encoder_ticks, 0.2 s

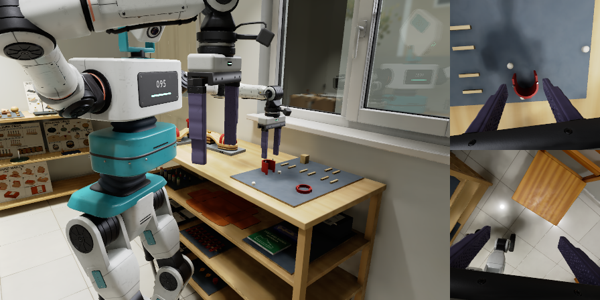R joints 128 49 -109 93 -65 99 -138, 459 -277 320, 0 0 -100, 0 -100 0, 128. L joints 35 81 -37 107 -97 91 -2, 382 450 97, 0 0 -100, -42 -91 0, 66. Torso joints 369. Base. Camera 687 -775 472, -37 89 -28, 92 39 1
3500,2601,810,3104,1305,3175,479,128,2450,2974,1624,3268,942,3078,2023,66,369,0,0,2048

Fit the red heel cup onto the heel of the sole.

3500,2601,810,3104,1305,3175,479,128,2443,2974,1621,3268,939,3068,2024,66,369,0,0,2048
